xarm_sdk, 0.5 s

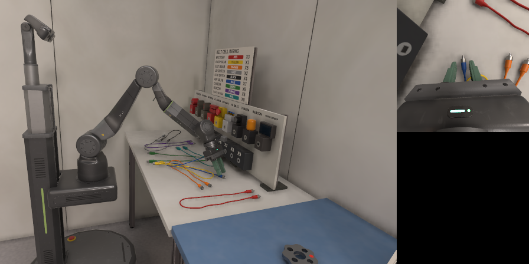R 636 -301 851, 29 -41 -87, -82 -58 -1, 30. Base. Camera 106 -1295 1328, 36 90 -25, 93 -35 7
arm.set_servo_cartesian([635.7, -301.4, 850.5, -179.7, -30.0, -55.0])
arm.set_gripper_position(230)
base.move(0.0, 0.0, 0.0)

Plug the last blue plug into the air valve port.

arm.set_servo_cartesian([635.2, -301.4, 836.4, -179.6, -30.0, -54.9])
arm.set_gripper_position(0)
base.move(-0.1, 0.0, 0.0)
